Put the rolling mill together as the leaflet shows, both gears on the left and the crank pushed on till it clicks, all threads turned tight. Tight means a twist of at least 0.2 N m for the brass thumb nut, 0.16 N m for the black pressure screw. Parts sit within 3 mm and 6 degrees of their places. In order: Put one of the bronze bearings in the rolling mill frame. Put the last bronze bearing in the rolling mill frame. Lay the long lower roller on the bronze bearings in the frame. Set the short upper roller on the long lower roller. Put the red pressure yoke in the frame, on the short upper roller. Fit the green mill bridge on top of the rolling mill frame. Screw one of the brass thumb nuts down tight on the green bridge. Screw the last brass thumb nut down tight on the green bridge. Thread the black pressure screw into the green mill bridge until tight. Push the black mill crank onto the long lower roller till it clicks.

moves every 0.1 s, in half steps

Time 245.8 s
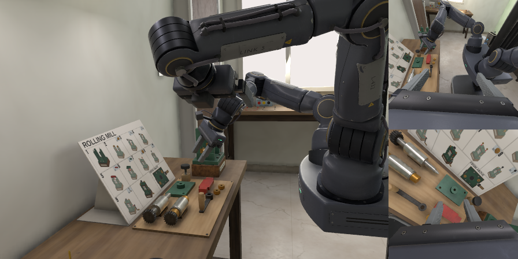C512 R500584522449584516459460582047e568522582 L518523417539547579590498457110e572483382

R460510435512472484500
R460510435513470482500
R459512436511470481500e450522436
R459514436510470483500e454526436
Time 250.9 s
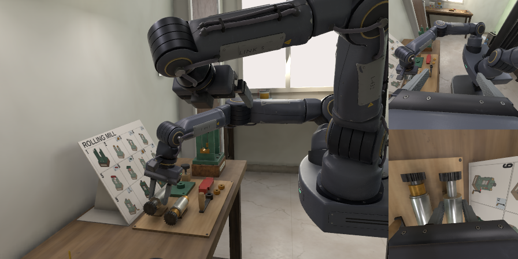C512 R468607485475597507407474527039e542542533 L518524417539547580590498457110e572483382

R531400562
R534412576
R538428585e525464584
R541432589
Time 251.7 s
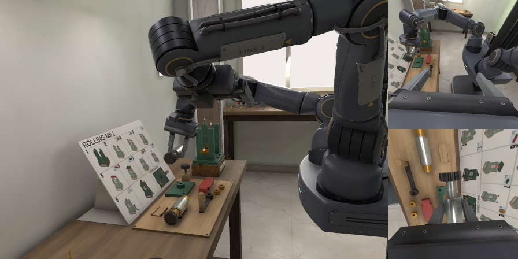C512 R483578519475597507407474527039e556525568 L518523417539547580590498457110e572483382

R542444594502502501500
R545446594e557478561
R543448593
R542452594
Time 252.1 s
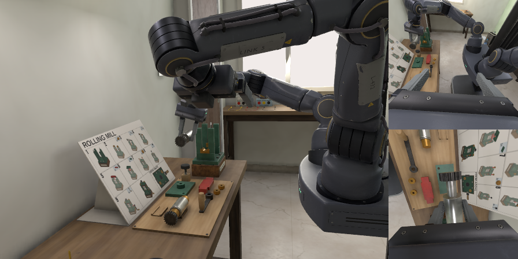C512 R492569540475597508407474528039e569519582 L518523417539547580590498457110e572483382

R542452594
R545454594
R545454596
R545458594e565492536
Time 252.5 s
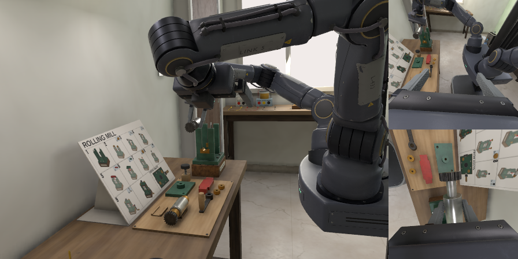C512 R501560560475597507407474527039e585514592 L518523417539547580590498457110e572483382

R545462594e562496532
R545470596
R542492590
R538516581
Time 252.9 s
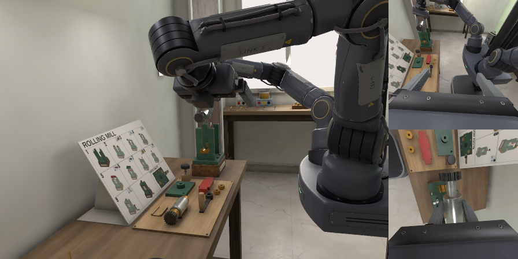C512 R510556580475597507407474527039e599514599 L518523417539547580590498457110e572483382

R524530549
R511528520
R503514502
hold
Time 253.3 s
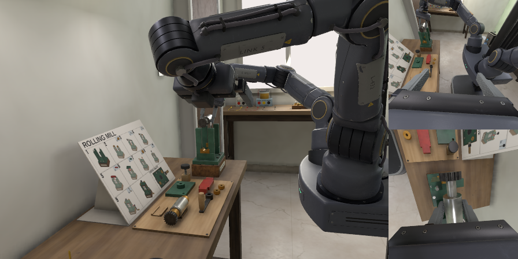C512 R513563587475597507407474528039e603517602 L518523417539547579590498457110e572483382

hold
hold
hold
R502504497499500502500
R502516497499498502500
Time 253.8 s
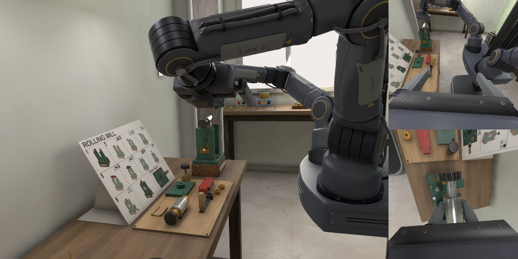C512 R513564587475597507408474528039e604517602 L518523417539547579590498457110e572483382

R502526497499498502500
R501528498
R503538499e497528510
R504546500e497532510
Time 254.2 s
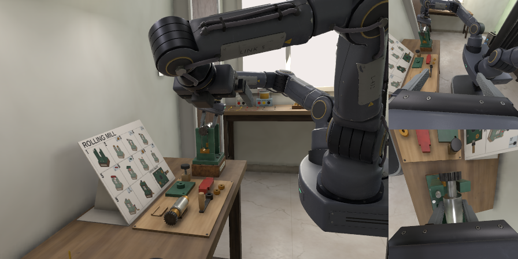C512 R513573587474596506407474527039e604522604 L518523417539547579590498457110e572483382

R503550499e498528508
R504548498e499522506
R504542498
R503534499
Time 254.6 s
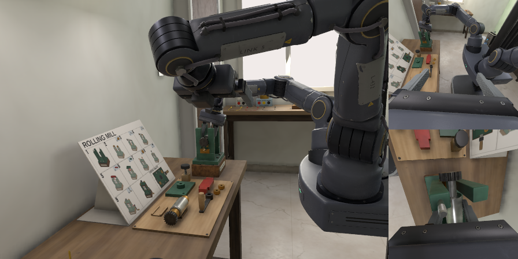C512 R513585587474596506407474527039e604528605 L518523417539547579590498457110e572483382

R503522499
R503514499
R503512499
R503512499
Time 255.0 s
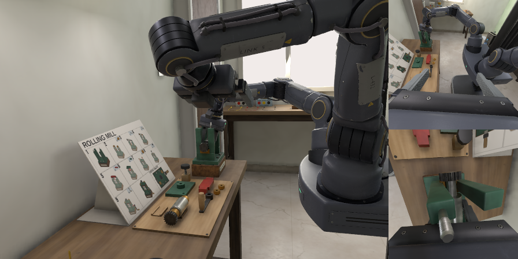C512 R513590587474596506407474527039e603530606 L518523417539547579590498457110e572483382

R503510499
R503506499
hold
R504498498
hold
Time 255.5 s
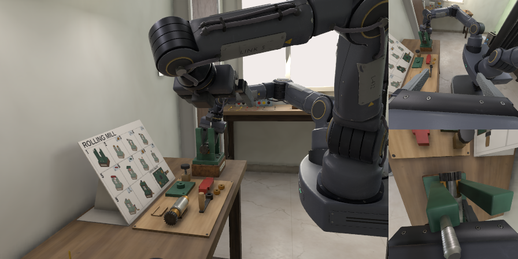C512 R513592587474596507407473527039e603531606 L518523417539547579590498457110e572483382

hold
hold
R503492499
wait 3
R501498498500500500510
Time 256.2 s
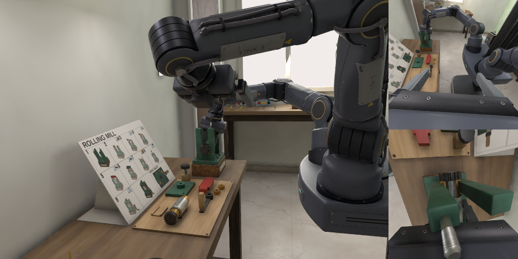C512 R513592587474596506407474527039e603531606 L518523417539547579590498457110e572483382

R501498498500500500507
hold
hold
hold
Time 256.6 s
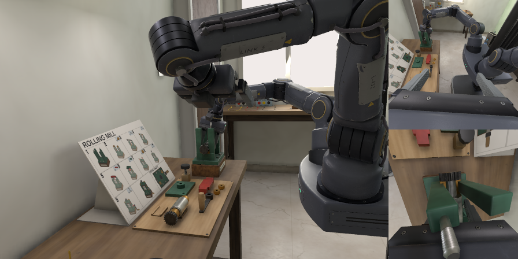C512 R513592587474596506407474527047e603531606 L518523417539547579590498457110e572483382

hold
hold
R507486500
R510470499
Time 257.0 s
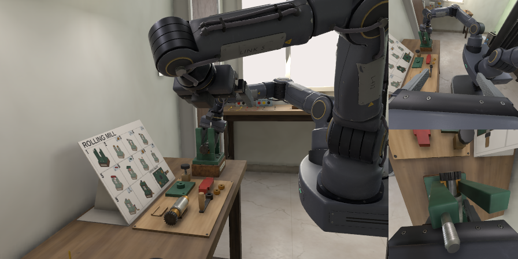C512 R514590587474596506407474527046e604530606 L518523417539547579590498457110e572483382

R516446496
R520430493500500500506
R523412485e518456492
R522404474e514452488
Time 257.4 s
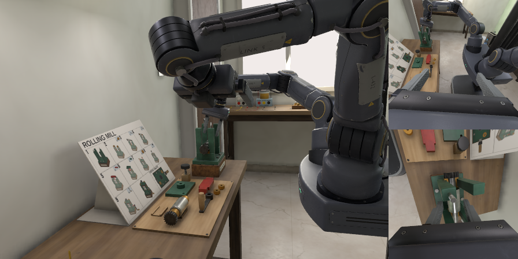C512 R518574584474596506407473527046e607522605 L518523417539547579590498457110e572483382

R513412450501500503500e498454483
R501434424
R489464405
R479490397
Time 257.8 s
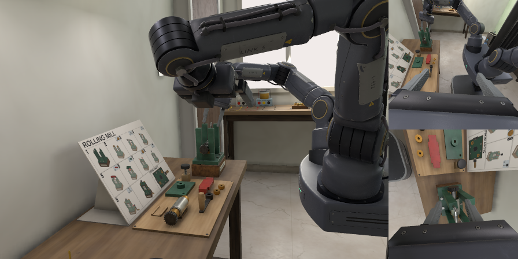C512 R517562568473596507408472527052e604513600 L518523417539547579590498457110e572483382

R475508393501500503500e429496470
R474516394e425506470
R475522397
R475526397501500503500
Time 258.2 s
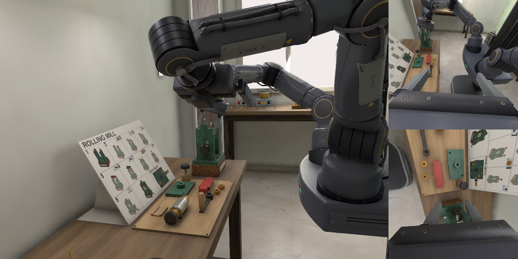C512 R511566545472596508408471527052e588513593 L518523417539547579590498457110e572483382

R475530400
R474530401e424516451
R474532399499500502500e421524444
R475534400501500503500
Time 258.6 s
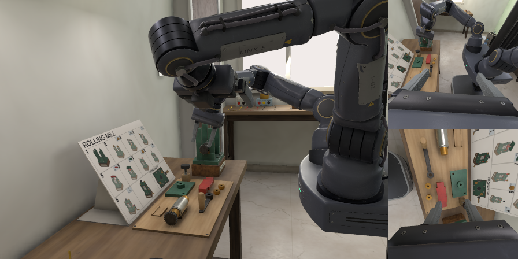C512 R505574523471595508409470527052e571516582 L518523417539547579590498457110e572483382

R475534400
R476534402501498503500
R475538400500498504500e438528424
R474540401e442536422
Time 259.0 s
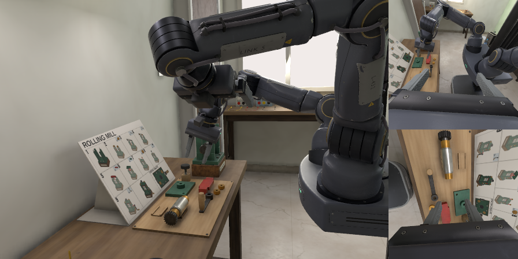C512 R499582501469595509409468526052e557520566 L518523417539547580590498457110e572483382

R474542406
R472546409501500503500
R471552418
R471558427
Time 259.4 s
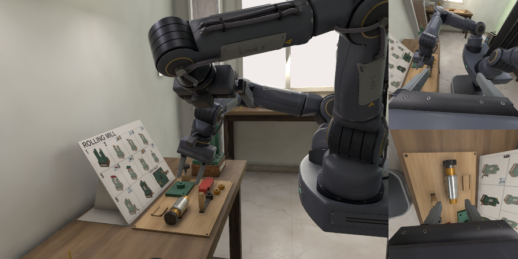C512 R492593482468594510409467526052e547527548 L518524417539547580590498457110e572483382

R476550454499500502500
R484536479
R493518496
hold
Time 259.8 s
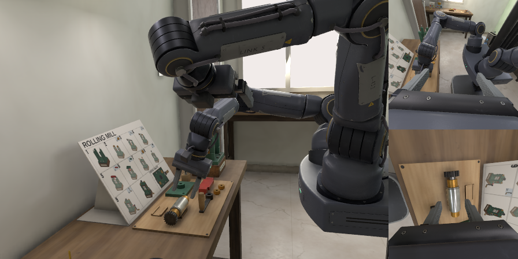C512 R489600477468594509409467526052e544532540 L518523417539547580590498457110e572483382

R502500501
hold
R502500501
R495516504501500503500
R489536507
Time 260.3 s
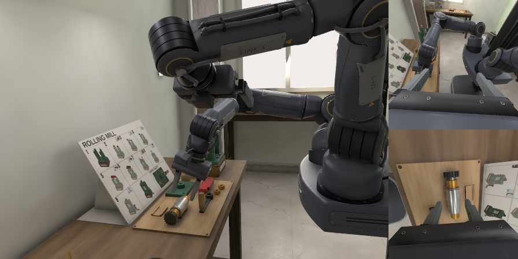C512 R488603477467594510410465526052e544533540 L518523417539547580590498457110e572483382

R486550508e493540496
R484552507e494538494
R485544505e498530496
R490530506
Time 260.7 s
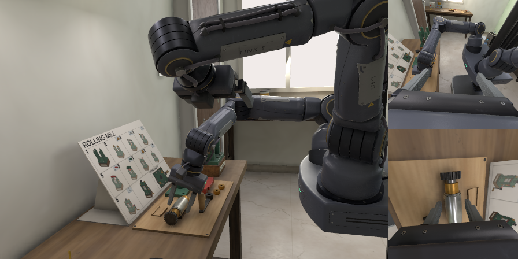C512 R484613478467594510410466526052e543540539 L518524417539547580590498458110e572483382

R496516502
hold
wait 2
R502498501499500502481
hold
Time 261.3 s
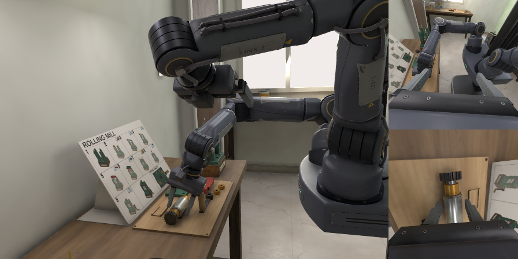C512 R484615479466594510410465526052e543542539 L518523417539547580590498457110e572483382

R503498502500500500500
hold
hold
hold
hold
R503498502500500500490
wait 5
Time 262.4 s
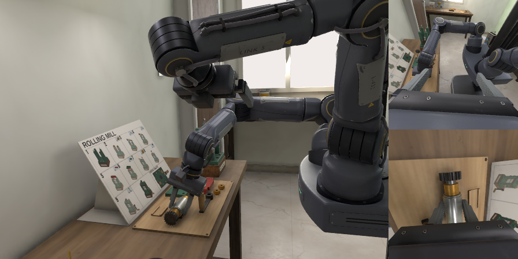C512 R484615479466594510410465526039e543542539 L518523417539547580590498457110e572483382

R502474504
R504446509
R501416531
R503400555
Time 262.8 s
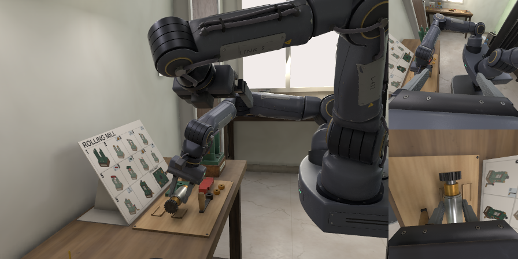C512 R484604483467594509410466526039e544537542 L518523417539547580590498457110e572483382

R503406578
R503418585e527464569
R503432590e529474568
R502434596e535468567
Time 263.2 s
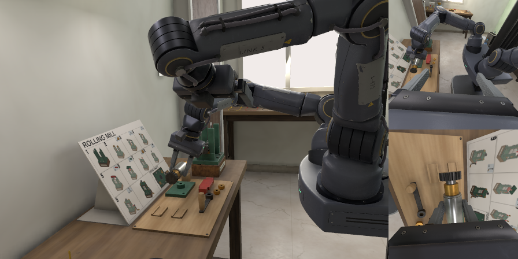C512 R485589502467594509410466526039e550528557 L518523417539547580590498457110e572483382

R503438597
R505442598
R506444601
R505446598
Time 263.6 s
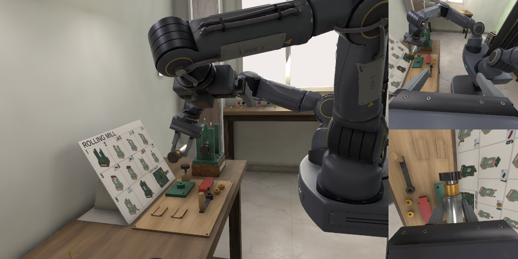C512 R485578523467594509410466526039e559522571 L518523417539547580590498457110e572483382

R508446597
R509446603e547486551
R514448599
R517450601
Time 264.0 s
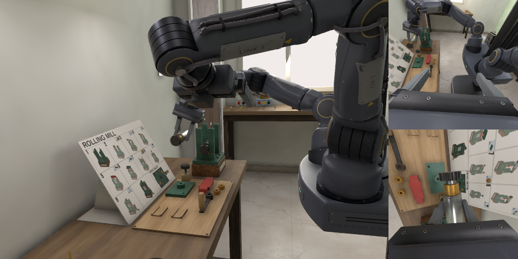C512 R487568544467594509410466526039e570518582 L518523417539547580590498457110e572483382

R525450600
R530452599
R538458594
R547462593e564492538
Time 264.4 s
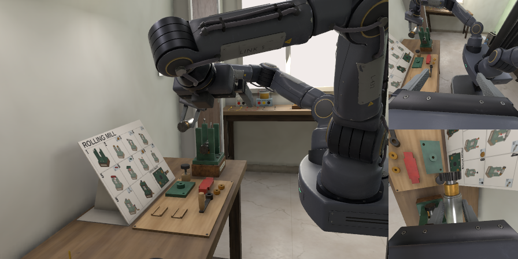C512 R493560565467594509410465526039e583514591 L518523417539547580590498457110e572483382

R561468585e573492538
R572474579
R576486572
R572498568
